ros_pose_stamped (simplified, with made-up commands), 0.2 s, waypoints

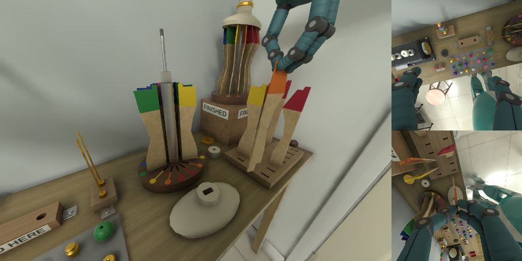R 385 -254 1056, -9 18 -98, -99 -9 7, 0, tips 0 -7 145, 12 8 146, -12 8 146. L 340 322 1126, 1 0 -100, 0 -100 0, 126, tips 0 75 145, 12 -74 147, -12 -74 147. Base. Head -19 27. Camera 194 -30 1053, 84 -29 -45, -32 -95 0
right_pose: {position: {x: 0.3853, y: -0.2538, z: 1.0564}, orientation: {x: -0.734, y: 0.672, z: 0.092, w: 0.035}}
right_gripper: {position: 0.0000}
right_thumb: {thumb_x: 0.0000, thumb_y: -0.0073, thumb_z: 0.1449}
right_index: {index_x: 0.0115, index_y: 0.0080, index_z: 0.1461}
right_middle: {middle_x: -0.0115, middle_y: 0.0077, middle_z: 0.1463}
left_pose: {position: {x: 0.3401, y: 0.3220, z: 1.1260}, orientation: {x: 1.000, y: 0.001, z: 0.005, w: 0.002}}
left_gripper: {position: 0.1261}
left_thumb: {thumb_x: 0.0000, thumb_y: 0.0751, thumb_z: 0.1454}
left_index: {index_x: 0.0115, index_y: -0.0741, index_z: 0.1465}
left_middle: {middle_x: -0.0115, middle_y: -0.0741, middle_z: 0.1465}
base: {forward: 0.0000, left: 0.0000, turn_left: 0.000}
head: {pan: -0.330, tilt: 0.471}

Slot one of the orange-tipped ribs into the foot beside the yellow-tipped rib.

right_pose: {position: {x: 0.4147, y: -0.2085, z: 1.0564}, orientation: {x: -0.647, y: 0.756, z: 0.088, w: 0.051}}
right_thumb: {thumb_x: 0.0000, thumb_y: 0.0123, thumb_z: 0.1338}
right_index: {index_x: 0.0115, index_y: -0.0070, index_z: 0.1385}
right_middle: {middle_x: -0.0115, middle_y: -0.0073, middle_z: 0.1388}
left_pose: {position: {x: 0.3400, y: 0.3220, z: 1.1265}, orientation: {x: 1.000, y: 0.001, z: 0.005, w: 0.002}}
base: {forward: 0.0000, left: -0.0001, turn_left: 0.000}
head: {pan: -0.329, tilt: 0.469}
